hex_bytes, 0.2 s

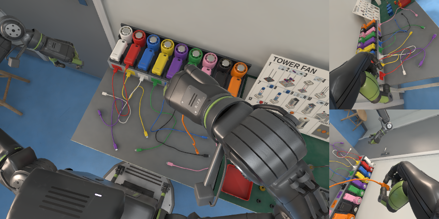R 57 403 166, 25 85 47, -87 -1 49, 2, tips 17 35 106, 18 59 108, 7 45 63, -10 43 56, -22 42 51. L -351 728 411, 0 100 0, -100 0 8, 25, tips 16 -19 107, 16 -75 108, 7 -44 74, -10 -40 66, -21 -39 59. Base. Camera 951, 1 95 32, 100 -1 0

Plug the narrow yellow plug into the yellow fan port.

7C96A18398437FD87DFE78008008008008008008008008008008008008008008008057FB7FC800800800BC1800800800800800800800800800800800800800800800800800800
